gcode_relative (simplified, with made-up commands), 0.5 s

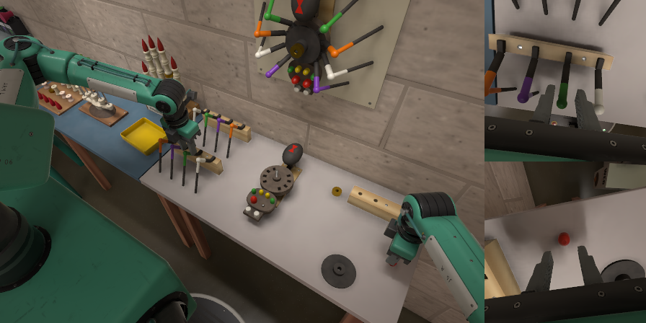R 536 -416 52, 0 1 -100, -100 2 0, 36. L 500 219 125, 4 0 -100, -1 -100 0, 30. Base. Camera 103 -323 801, 50 41 -76, 56 -82 -8

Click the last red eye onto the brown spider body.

T1 G91 G1 X0.5 Y-7.4 Z-10.3 A-0.1 B0.1 C0.8 S36.0
